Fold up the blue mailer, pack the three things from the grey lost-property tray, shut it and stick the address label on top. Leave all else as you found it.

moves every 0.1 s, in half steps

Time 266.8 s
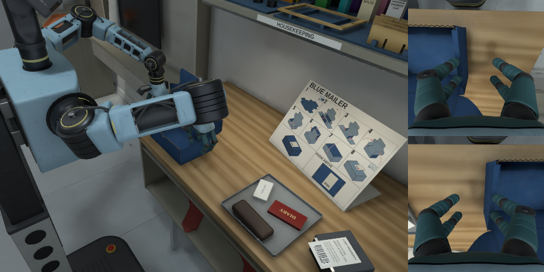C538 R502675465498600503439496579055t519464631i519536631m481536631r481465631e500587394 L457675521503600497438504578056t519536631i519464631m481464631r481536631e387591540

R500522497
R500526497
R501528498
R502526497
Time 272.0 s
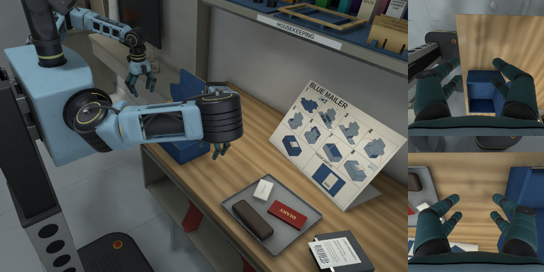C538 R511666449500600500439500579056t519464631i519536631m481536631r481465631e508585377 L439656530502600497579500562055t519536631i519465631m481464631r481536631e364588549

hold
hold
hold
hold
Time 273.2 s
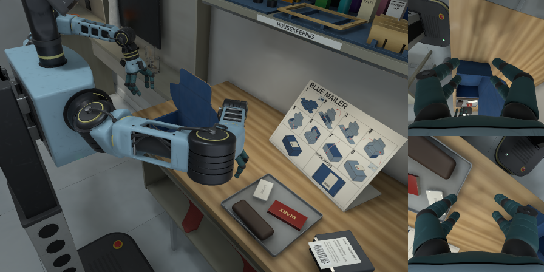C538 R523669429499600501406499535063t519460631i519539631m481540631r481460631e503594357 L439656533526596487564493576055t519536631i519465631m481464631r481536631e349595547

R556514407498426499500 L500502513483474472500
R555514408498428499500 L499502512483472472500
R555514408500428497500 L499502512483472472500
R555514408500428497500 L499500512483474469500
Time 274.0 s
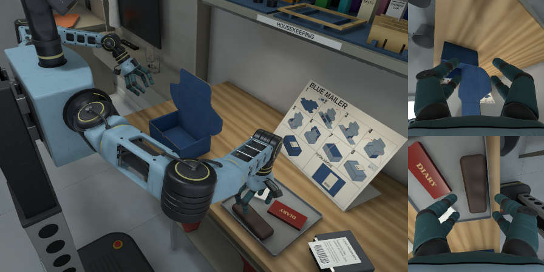C538 R542675397500600500413500450063t519460631i519540631m481540631r481460631e493602342 L440657537557581482538493592055t519536631i519465631m481464631r481536631e333603540

hold
R503500492
hold
hold
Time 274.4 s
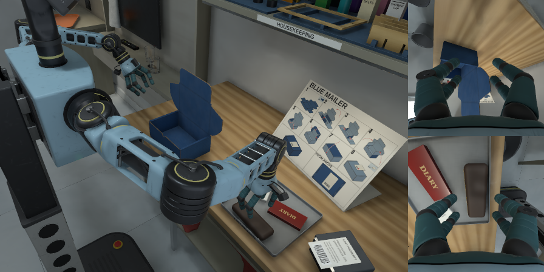C538 R543675395500600500416500446063t519460631i519540631m481540631r481460631e492602341 L440657537557581482538493592055t519536631i519465631m481464631r481536631e333604540

hold
hold
R496522502500498500500t500499500i500502500m500501500r500499500 L498500499
R495544504
R495556504
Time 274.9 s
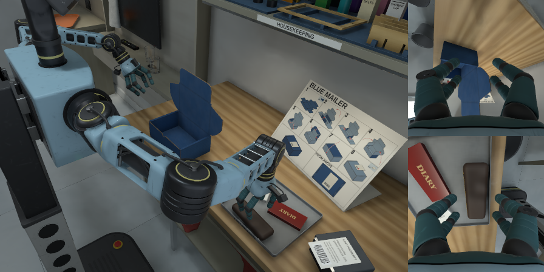C538 R543678396500600499417499445065t519460631i519541631m481540631r481460631e493602342 L440657537557581482538493592055t519536631i519465631m481464631r481536631e333604540

R498554503m500501500
R497544500
R498536499
R498530499
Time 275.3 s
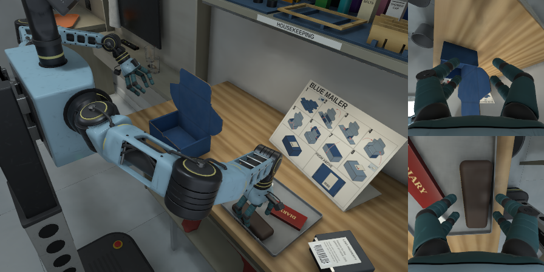C538 R543687396500600499417499445065t519459631i519541631m481541631r481459631e495603344 L440657537557581482538493592055t519536631i519465631m481464631r481536631e333604540

R498526499
hold
hold
hold
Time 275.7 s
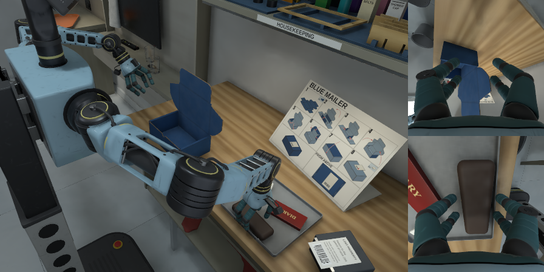C538 R543690396500600499417500445065t519459631i519541631m481541631r481459631e496603345 L440657537557581482538493592055t519536631i519465631m481464631r481536631e333604540

hold
Rt500505500i500495500m500495500r500506500
hold
Rt500505500i500495500m500495500
Rt500505500i500495500m500495500r500505500
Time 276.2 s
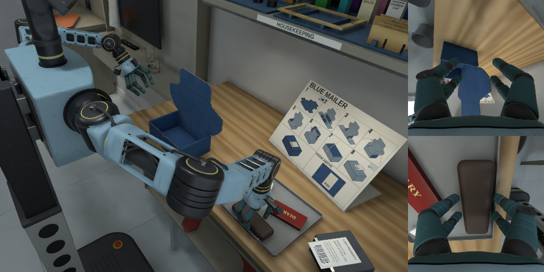C538 R543690396500600499417500445056t519464631i519537631m481537631r481465631e496603345 L440657537557581482538493592055t519536631i519465631m481464631r481536631e333604540

Rt500505500i500495500m500495500r500505500
R498500499t500505500i500495500m500499500r500505500
Rt500501500i500498500m500498500r500501500
Rt500505499i500492499m500491499r500507499
Rt500509499i500485498m500484498r500514498
Rt500511498i500481497m500481497r500517497
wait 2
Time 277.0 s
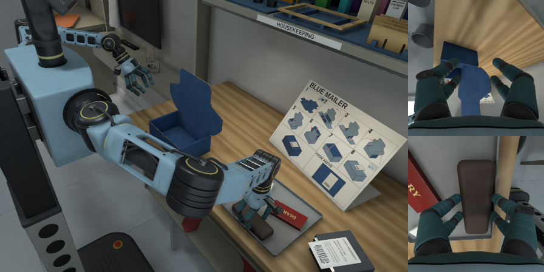C538 R543690396500600499417499445050t519468631i519534631m481534631r481468631e496603345 L440657537557581482538493592055t519536631i519465631m481464631r481536631e333604540

R500472500
R498444503
R487426518
R472426537
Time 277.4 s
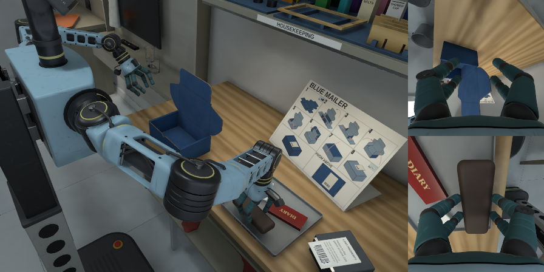C538 R543683397500600500417500445050t519468631i519534631m481534631r481468631e494602343 L441657537557581482538493592055t519536631i519465631m481464631r481536631e333604540

R454442563500498500500
R441458588
R433470602
R428474608
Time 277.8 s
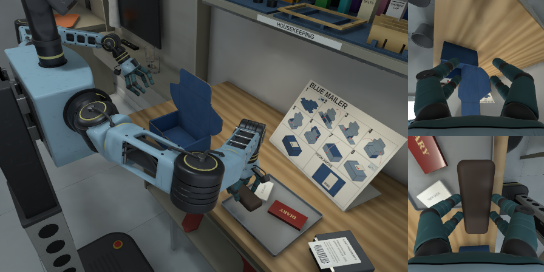C538 R534675410500600499417500444050t519468631i519534631m481534631r481468631e496601346 L440657537557581482538493592055t519536631i519465631m481464631r481536631e333603540

R427474610502498501500
R427476610e541476571
R427476610502498501500
R425476609
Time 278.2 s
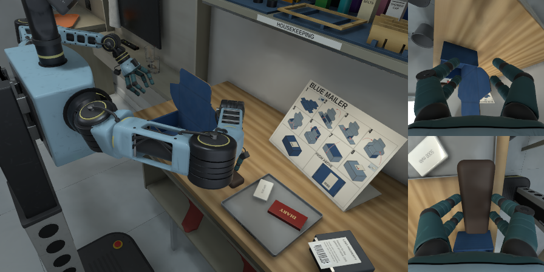C538 R520670432500600499418500443050t519468631i519534631m481534631r481468631e503597358 L440657537557581482538493592055t519536631i519465631m481464631r481536631e333603540

R428476608502498501500
R426476607
R425478609502498501500e523480608
R425482609e517482613
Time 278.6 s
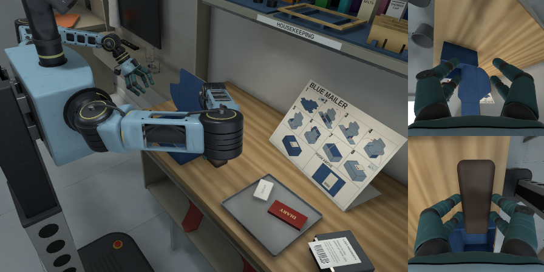C538 R509667448500600499418500443050t519468631i519534631m481534631r481468631e509594374 L440657537557581482538493592055t519536631i519465631m481464631r481536631e333603540

R425488609502498501500e509484617
R425492609502496501500
R423496608
R423498608503496500500
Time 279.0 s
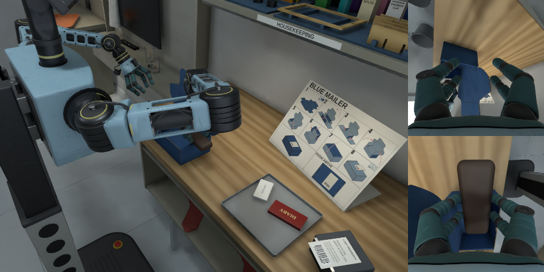C538 R497665468500600499419499441050t519468631i519534631m481534631r481468631e510592395 L440657537557581482538493592055t519536631i519465631m481464631r481536631e333603540

R423502608503496500500
R425502606503496500500
R433502595502496501500
R444502578
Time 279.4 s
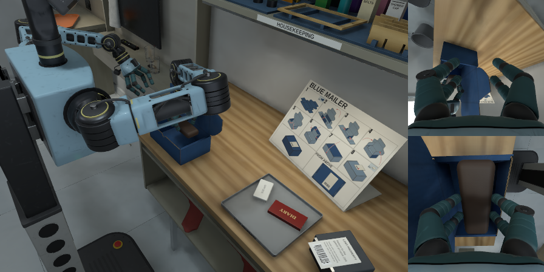C538 R483666488500600499421499439050t519468631i519534631m481534631r481468631e505593415 L440657538557581482538493592055t519536631i519465631m481464631r481536631e333603540

R464502548
R483500522
hold
hold
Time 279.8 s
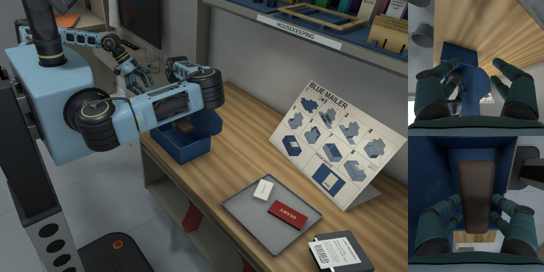C538 R479666492500600499421499439050t519468631i519534631m481534631r481468631e502594421 L440657538557580482538493592055t519536631i519465631m481464631r481536631e333603540

hold
hold
hold
hold
R501498496
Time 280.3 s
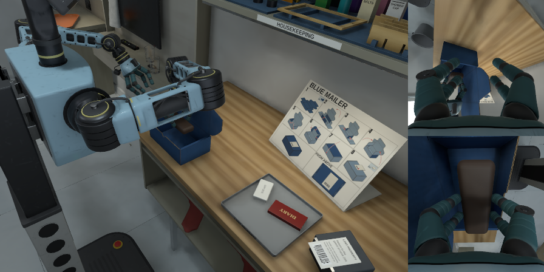C538 R479666493500600499421500439050t519468631i519534631m481534631r481468631e502594421 L440657538557580482538493592055t519536631i519465631m481464631r481536631e333603540

hold
hold
hold
R503530500
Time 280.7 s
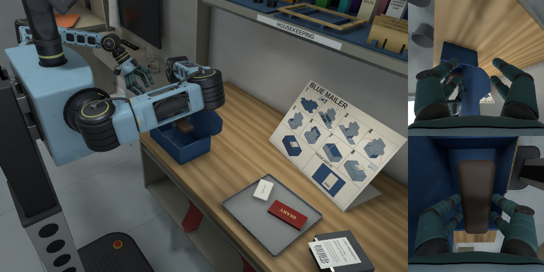C538 R479666492500600500421500439050t519468631i519534631m481534631r481468631e502594421 L440657538557580482538493592055t519536631i519465631m481464631r481536631e333603540

R506562499
R506584499
R504588498
R500580497e493538512
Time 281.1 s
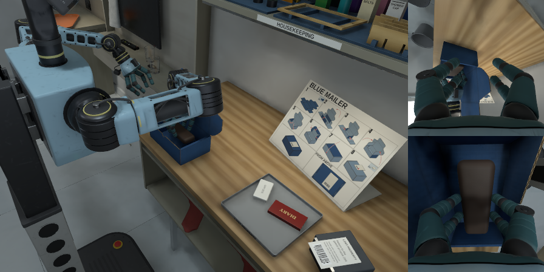C538 R480678493500600499421499439050t519468631i519534631m481534631r481468631e501600423 L440657538557580482538493592055t519536631i519465631m481464631r481536631e333603540

R498570496e493530510
R498554496
R500538497
R500522497
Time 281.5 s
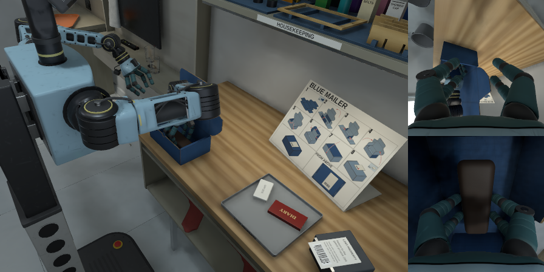C538 R480690493500600499421499439050t519468631i519534631m481534631r481468631e500605425 L440657538557580482538493592055t519536631i519465631m481464631r481536631e333603540

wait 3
Rt500508499i500487498m500487498r500513498
Rt500503500i500496500m500496500r500504500
Rt500499500i500501500m500501500r500499500
Rt500497500i500503500m500503500r500497500
Rt500495500i500505500m500505500r500495500
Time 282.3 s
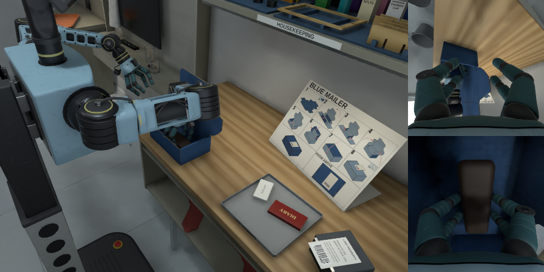C538 R480690493500600499421500439052t519467631i519535631m481535631r481466631e500606425 L440657538557580482538493592055t519536631i519465631m481464631r481536631e333603540

Rt500491500i500509500m500509500r500491500
R500500497i500506500m500506500r500493500
Rt500496500i500503500m500503500
hold
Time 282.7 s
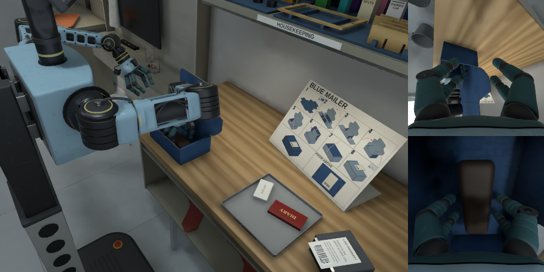C538 R480690493500600499421500439068t519458631i519542631m481542631r481459631e500606425 L440657538557580482538493592055t519536631i519465631m481464631r481536631e333603540

hold
R500494497
R500464497
R500432497
R500410497
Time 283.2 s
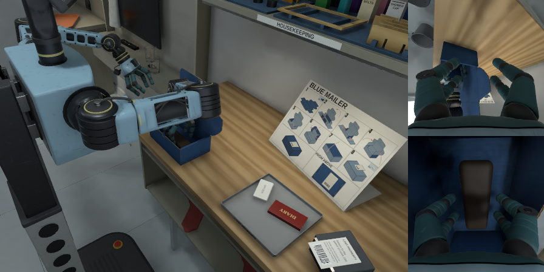C538 R480685493500600500421500439068t519458631i519542631m481542631r481458631e501603424 L440657538557580482538493592055t519536631i519465631m481464631r481536631e333603540

R502406491500498500500
R520422467500496500500
R542442439500494500500
R561468413500492500500
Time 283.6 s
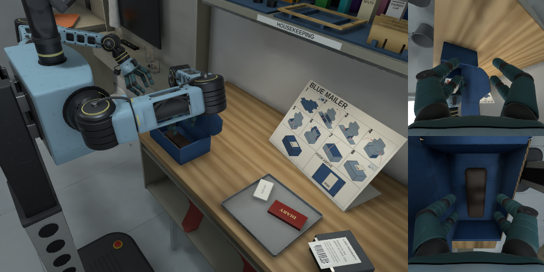C538 R482673490500600500422500438068t519458631i519542631m481542631r481458631e504596417 L440657538557580482538493592055t519536631i519465631m481464631r481536631e333603540

R571486396500490500500
R575496388500490500500
R576500387499490502500e520492387
R575500388497490500500
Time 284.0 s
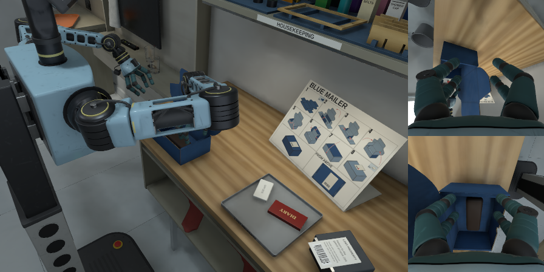C538 R496670471500600501426501433068t519458631i519542631m481542631r481458631e510594398 L440657537557580482538493592055t519536631i519465631m481464631r481536631e333603540

R576500390497490500500
R579500389498490499500
R583504390498490499500
R587504395498492499500
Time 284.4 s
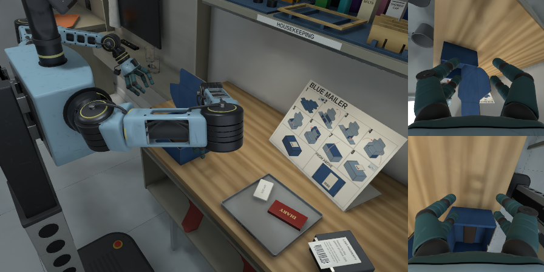C538 R509670452500600501430500429068t519458631i519542631m481542631r481458631e509594378 L440657537557580482538493592055t519536631i519465631m481464631r481536631e333603540

R591506401498494499500
R597506408498494499500
R602508412
R604508416498496499500e486508462
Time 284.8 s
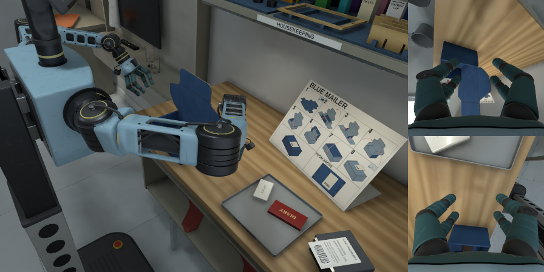C538 R526671436500600501432500426068t519458631i519542631m481542631r481458631e506597364 L440657537557580482538493592055t519536631i519465631m481464631r481536631e333603540

R606510417498496499500e489506472
R606508420498496499500e492502481
R608508421498496499500
R608508421498496499500
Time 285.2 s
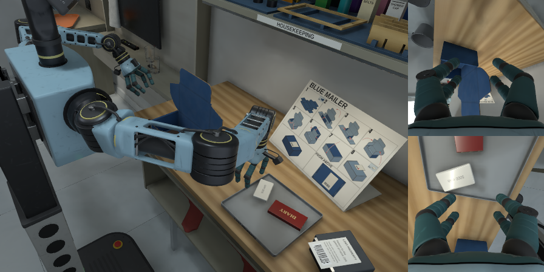C538 R542672424499600500434500425068t519458631i519542631m481542631r481458631e504598360 L440657537557580482538493592055t519536631i519465631m481464631r481536631e333603540

R608508421500496497500
R608508421500496497500
R606508423500496497500
R596506430500496497500
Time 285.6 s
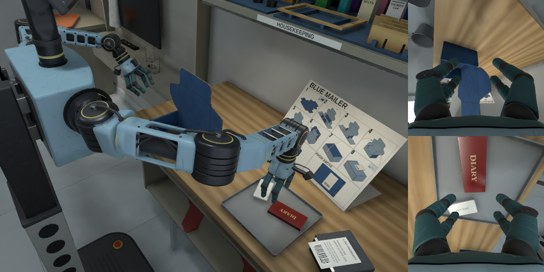C538 R561674411499600500436500423068t519458631i519542631m481542631r481458631e505600362 L440657537557580482538493592055t519536631i519465631m481464631r481536631e333603540

R582506442500496497500
R552504462
R525502481
hold
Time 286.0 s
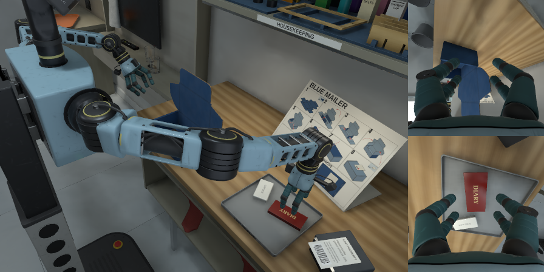C538 R574675401499600500437500422068t519458631i519542631m481542631r481458631e507602367 L440657537557581482538493592055t519536631i519465631m481464631r481536631e333603540

hold
hold
R500498500
hold
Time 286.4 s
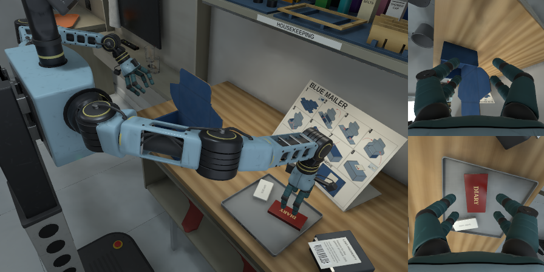C538 R574675401500600500437500422068t519458631i519542631m481542631r481458631e507602367 L440657537557581482538493592055t519536631i519465631m481464631r481536631e333603540

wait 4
R496498499
hold
R497498500
R497498500
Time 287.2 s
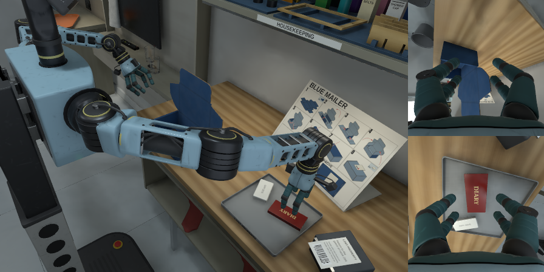C538 R574675401500600500437500422068t519458631i519542631m481542631r481458631e507601367 L440657537557581482538493592055t519536631i519465631m481464631r481536631e333603540

hold
hold
R493520502t500499500i500501500m500501500r500498500
R491542506
R488552509
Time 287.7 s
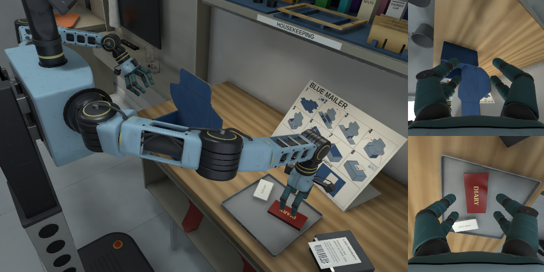C538 R574678402500600500437500422069t519458631i519542631m481542631r481457631e508603368 L440657537557581482538493592055t519536631i519465631m481464631r481536631e333603540

R490546507t500499500
R492544504
R494546501
R497542500
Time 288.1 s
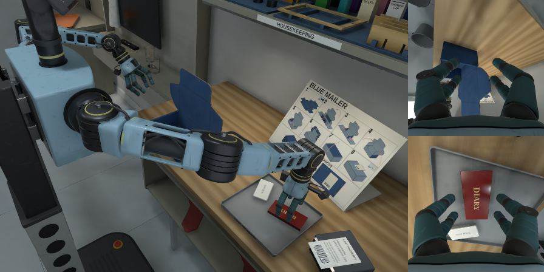C538 R572686403500600500437500422070t519457631i519543631m481543631r481457631e508606370 L440657537557581482538493592055t519536631i519465631m481464631r481536631e333603540

R498538499
R498530499
R498524499500498500500
R498514499
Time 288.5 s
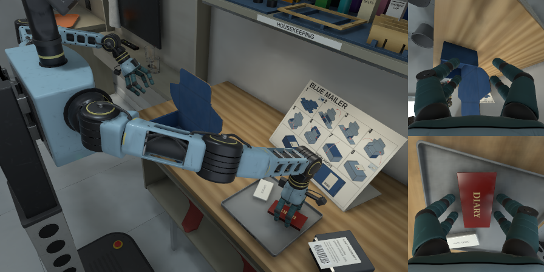C538 R573692403500600500438500422070t519457631i519543631m481543631r481457631e508609372 L440657537557581482538493592055t519536631i519465631m481464631r481536631e333603540

hold
hold
hold
Rt500505500i500496500m500496500r500505500
hold
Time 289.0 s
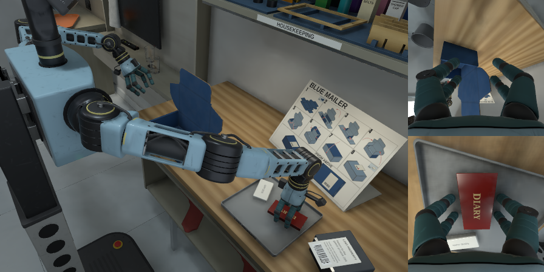C538 R573693403500600500438500422069t519457631i519543631m481543631r481457631e508609372 L440657537557581482538493592055t519536631i519465631m481464631r481536631e333603540

hold
Rt500505500i500495500m500495500r500505500
Rt500505500r500505500
Rt500505500i500495500m500495500r500505500
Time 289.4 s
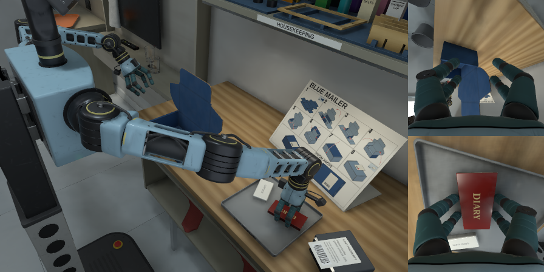C538 R573693403500600500438500422058t519464631i519538631m481538631r481463631e508609372 L440657537557580482538493592055t519536631i519465631m481464631r481536631e333603540

Rt500505500i500495500m500495500r500505500
Rt500505500i500495500m500495500r500505500
Rt500502500i500497500m500497500r500503500
Rt500506499i500491499m500491499r500509499
Rt500510498i500484497m500484497r500515497
Rt500511498i500481497m500481497r500518497
Rm500482497
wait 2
R498472499
R494444501e499466484
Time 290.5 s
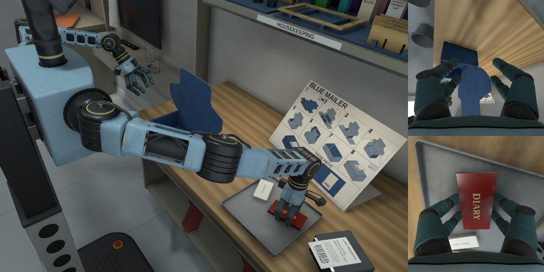C538 R572693403500600500438500422053t519467631i519536631m481535631r481466631e508609372 L440657537557581482538493592055t519536631i519465631m481464631r481536631e333603540

R479426511
R457426527500502500500
R429440547500504500500
R409456564500506500500
